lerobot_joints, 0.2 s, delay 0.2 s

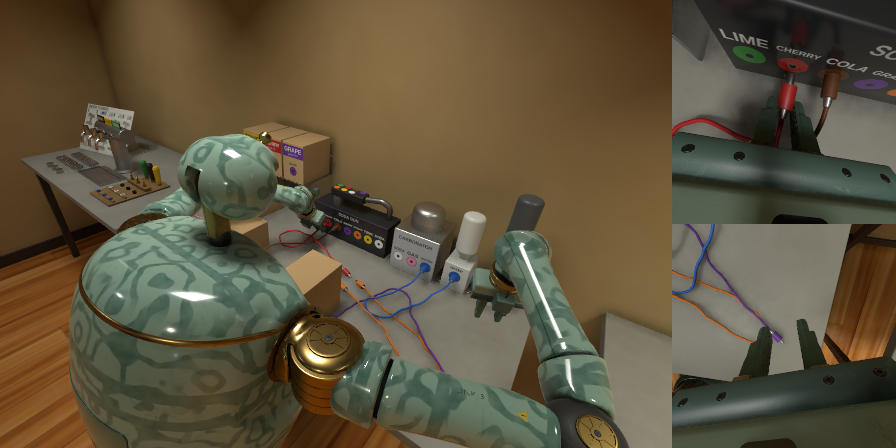R joints 103 77 -73 111 128 -111 49, 494 -392 202, 24 8 -97, 35 -94 0, 30. L joints 107 37 -113 77 81 -52 68, 720 266 55, 58 1 -82, 0 -100 -1, 17. Torso joints 222. Base. Camera -142 -419 732, 70 50 -51, 60 -80 4
{"right_j1.pos": 102.8, "right_j2.pos": 77.5, "right_j3.pos": -73.4, "right_j4.pos": 110.7, "right_j5.pos": 127.9, "right_j6.pos": -110.7, "right_j7.pos": 48.9, "right_grip.pos": 28, "left_j1.pos": 106.5, "left_j2.pos": 37.2, "left_j3.pos": -113.5, "left_j4.pos": 76.9, "left_j5.pos": 81.0, "left_j6.pos": -52.3, "left_j7.pos": 68.5, "left_grip.pos": 15, "t1.pos": 221.8, "forward.pos": 0.0, "left.pos": 0.0, "turn_left.pos": 0.0}

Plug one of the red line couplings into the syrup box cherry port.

{"right_j1.pos": 102.7, "right_j2.pos": 77.2, "right_j3.pos": -73.5, "right_j4.pos": 110.3, "right_j5.pos": 127.8, "right_j6.pos": -110.7, "right_j7.pos": 48.8, "right_grip.pos": 28, "left_j1.pos": 105.0, "left_j2.pos": 34.5, "left_j3.pos": -112.3, "left_j4.pos": 70.7, "left_j5.pos": 83.1, "left_j6.pos": -50.9, "left_j7.pos": 63.9, "left_grip.pos": 0, "t1.pos": 221.8, "forward.pos": -0.3, "left.pos": 0.0, "turn_left.pos": 0.0}
